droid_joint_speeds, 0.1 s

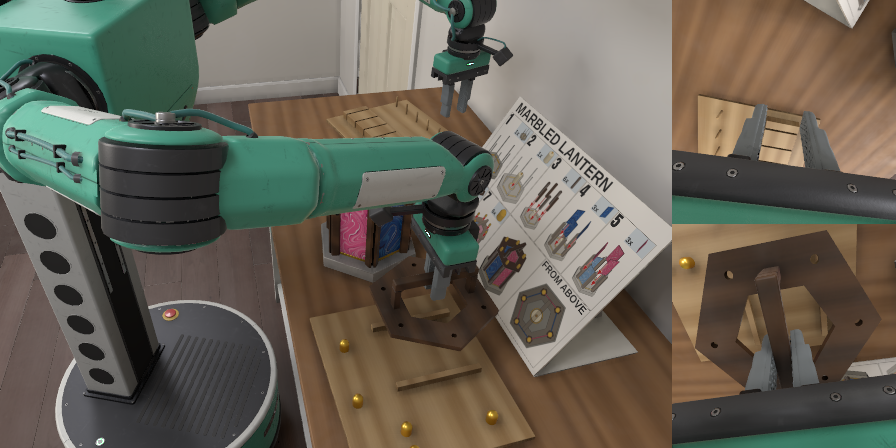R joints 110 36 -121 92 -74 72 -158, 640 -222 154, 0 -1 -100, -45 90 0, 14. L joints 109 42 -113 88 -75 81 -7, 652 274 194, -1 0 -100, -75 -66 1, 33. Torso joints 607. Base. Camera 599 -825 740, -14 77 -63, 98 18 1

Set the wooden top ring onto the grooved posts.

[0.31, -0.04, 0.15, -0.07, 0.30, 0.41, 0.04, 1.00, 0.01, 0.00, 0.00, 0.00, 0.01, 0.01, 0.00, 0.70, -0.009, 0.000, 0.000, 0.00]
